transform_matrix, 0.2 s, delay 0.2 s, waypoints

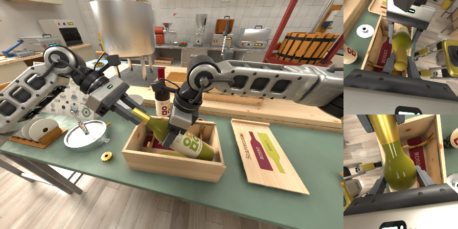R 375 14 171, 4 35 -94, 99 -13 0, 74. L 388 102 231, -10 -72 -69, -99 15 -1, 31. Base. Camera 126 1 451, 78 1 -63, 1 -100 0
right matrix: 0.124 0.991 0.043 0.375 0.928 -0.131 0.348 0.014 0.351 -0.004 -0.936 0.171; gripper: 0.074
left matrix: -0.107 -0.989 -0.100 0.388 -0.681 0.146 -0.718 0.102 0.724 -0.008 -0.689 0.231; gripper: 0.031
base: 0.000 0.000 0.000

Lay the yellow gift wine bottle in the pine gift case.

right matrix: 0.124 0.991 0.052 0.374 0.911 -0.134 0.391 0.008 0.394 -0.001 -0.919 0.171; gripper: 0.064
left matrix: -0.100 -0.990 -0.098 0.387 -0.699 0.140 -0.702 0.099 0.708 -0.002 -0.706 0.211; gripper: 0.000
